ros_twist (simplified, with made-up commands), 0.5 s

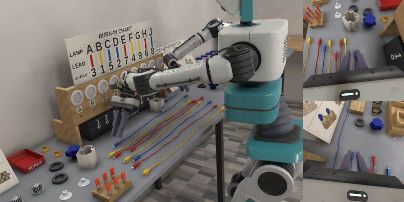R 497 -405 832, -5 -57 -82, -100 9 0, 24. L 574 217 832, 7 57 -82, 99 -13 0, 24. Base. Camera -138 1121 1393, 47 -81 -35, -88 -46 -11

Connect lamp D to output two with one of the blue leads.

right_twist: {linear: {x: 0.001, y: -0.001, z: -0.057}, angular: {x: 0.01, y: -0.01, z: -0.06}}
right_gripper: {position: 0.024}
left_twist: {linear: {x: 0.004, y: 0.003, z: -0.057}, angular: {x: 0.02, y: -0.01, z: 0.02}}
left_gripper: {position: 0.024}
cmd_vel: {linear: {x: 0.000, y: 0.000}, angular: {z: 0.000}}
